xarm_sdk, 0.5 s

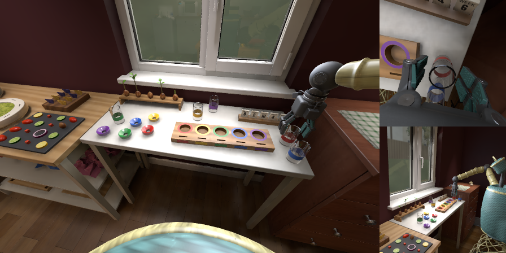R 666 -301 876, -1 0 -100, 0 -100 0, 75. Base. Camera 132 18 1295, 73 17 -67, 23 -97 0
arm.set_servo_cartesian([666.4, -300.8, 875.9, 180.0, 0.6, 0.1])
arm.set_gripper_position(569)
base.move(0.0, 0.0, 0.0)

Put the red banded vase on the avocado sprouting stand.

arm.set_servo_cartesian([666.3, -300.6, 875.5, 180.0, 0.5, 0.1])
arm.set_gripper_position(348)
